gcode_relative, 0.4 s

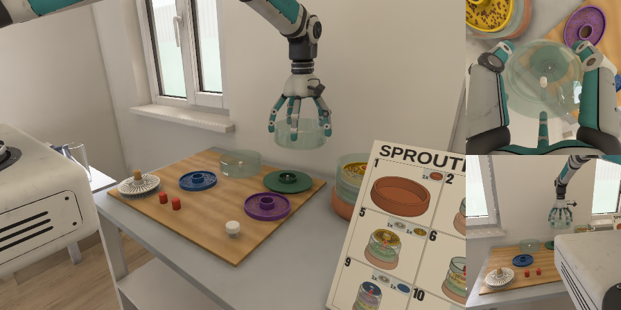R 778 6 204, 0 0 -100, 0 100 0, 147, tips 0 -81 148, 77 -25 148, 48 66 148, -48 66 148, -77 -25 148. Base. Camera 81 -386 434, 67 64 -36, 67 -74 -6

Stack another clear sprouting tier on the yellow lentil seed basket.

G91 G1 X4.5 Y-99.6 Z3.4 A0.0 B0.0 C0.0 S132.5
